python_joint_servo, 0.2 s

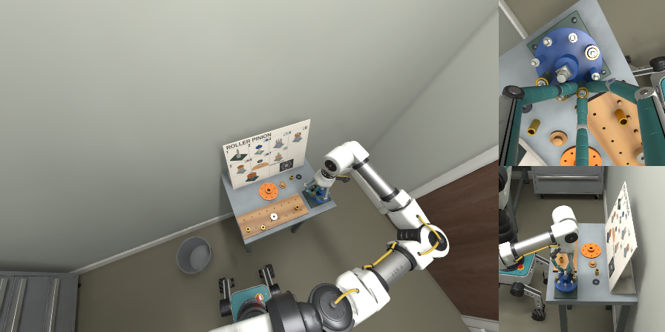R joints 81 80 -58 105 -90 103 78, 469 -411 874, 0 0 -100, -59 81 0, 12, tips 0 -12 199, 11 6 199, -9 6 199. Torso joints 217. Base. Camera 195 -27 1723, 50 -12 -86, -24 -97 -1
arm.servo_j([1.408, 1.399, -1.018, 1.836, -1.576, 1.804, 1.357])
arm.gripper.move(0.012)
arm.move_thumb(0.000, -0.012, 0.199)
arm.move_index(0.011, 0.006, 0.199)
arm.move_middle(-0.009, 0.006, 0.199)
torso.move(0.217)
base.move(0.000, 0.000, 0.000)

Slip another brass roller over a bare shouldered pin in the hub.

arm.servo_j([1.407, 1.400, -1.018, 1.836, -1.576, 1.801, 1.357])
arm.gripper.move(0.000)
arm.move_thumb(0.000, -0.006, 0.197)
arm.move_index(0.001, 0.002, 0.195)
arm.move_middle(0.000, 0.002, 0.196)
